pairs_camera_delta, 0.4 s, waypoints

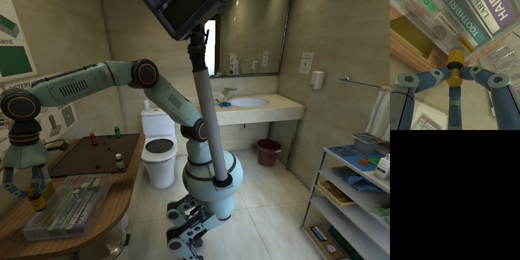R -471 174 536, -13 95 28, 39 31 -86, 18, tips 0 -17 146, 14 8 146, -15 9 146. Base. Camera 516, -2 -91 -41

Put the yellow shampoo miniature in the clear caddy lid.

position x=-2 y=+23 z=-1 rotation rx=-0.7 ry=-0.9 rz=-0.3 grip=-15 thumb thumb_x=+0 thumb_y=+11 thumb_z=-5 index index_x=-13 index_y=-8 index_z=-7 middle middle_x=+13 middle_y=-8 middle_z=-7
